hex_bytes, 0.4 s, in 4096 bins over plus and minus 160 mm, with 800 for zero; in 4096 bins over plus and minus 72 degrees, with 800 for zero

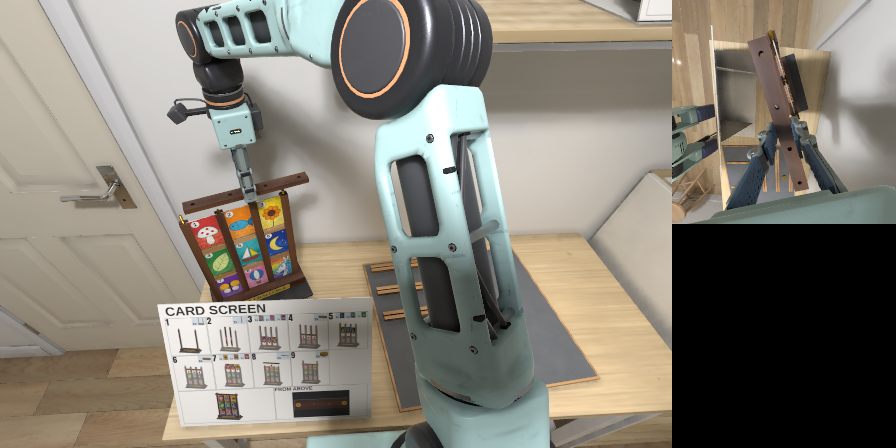R -180 426 514, 0 100 0, -39 0 92, 25. Base. Camera 830, 0 72 69, 100 0 0

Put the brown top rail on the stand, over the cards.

96BA2B82A8028007D0FFF800800800
